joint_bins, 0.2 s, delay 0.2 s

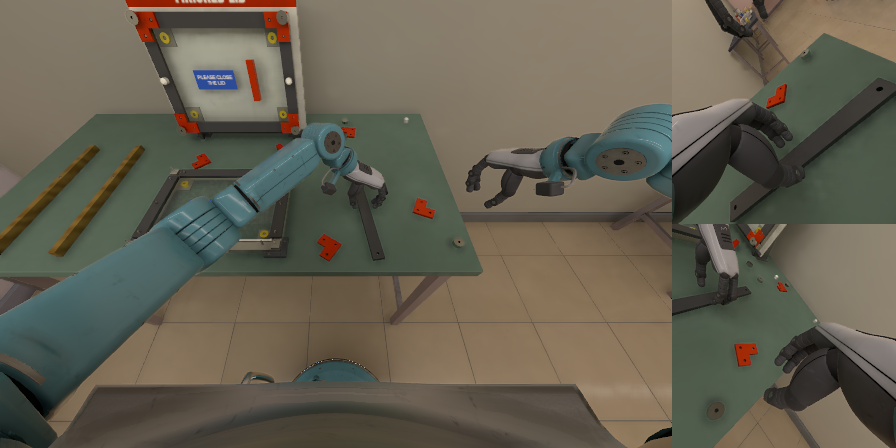R joints 84 78 -77 120 69 -56 29, 493 -319 138, 1 0 -100, 95 31 1, 34, tips 15 22 125, 24 71 125, 6 71 125. L joints 68 -1 -55 58 66 -68 -39, 555 -80 34, 0 0 -100, -15 99 0, 38, tips 15 -20 124, 24 -73 125, 7 -73 125. Torso joints 258. Base. Head 0 55. Camera 160 0 501, 57 0 -82, 0 -100 0

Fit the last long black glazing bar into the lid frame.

128 128 128 128 128 128 128 90 128 128 128 128 128 128 128 128 128 128 128 123 124 132 133 125 102 128 128 128 128 128 128 128 128 128 128 128 128 128 128 128
